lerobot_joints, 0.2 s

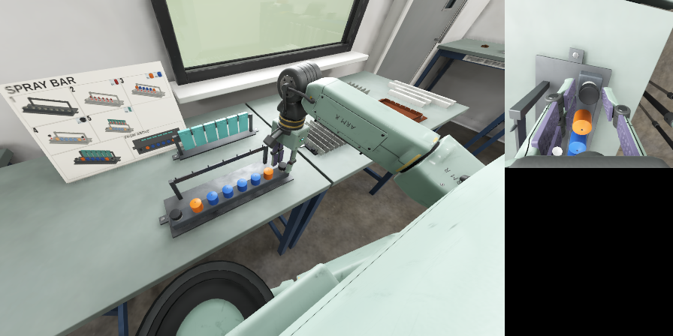R joints 110 104 -72 116 -69 99 -90, 494 -308 64, 0 0 -100, -98 -18 0, 37. Torso joints 584. Base. Camera 224 -39 452, 58 -34 -74, -50 -87 0
{"j1.pos": 109.8, "j2.pos": 104.2, "j3.pos": -72.4, "j4.pos": 115.9, "j5.pos": -69.3, "j6.pos": 99.1, "j7.pos": -90.2, "grip.pos": 31, "t1.pos": 584.3, "forward.pos": 0.0, "left.pos": 0.0, "turn_left.pos": 0.0}

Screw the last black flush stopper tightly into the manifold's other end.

{"j1.pos": 109.1, "j2.pos": 102.6, "j3.pos": -71.5, "j4.pos": 115.7, "j5.pos": -70.3, "j6.pos": 100.6, "j7.pos": -117.7, "grip.pos": 12, "t1.pos": 584.4, "forward.pos": -0.1, "left.pos": -0.1, "turn_left.pos": 0.0}
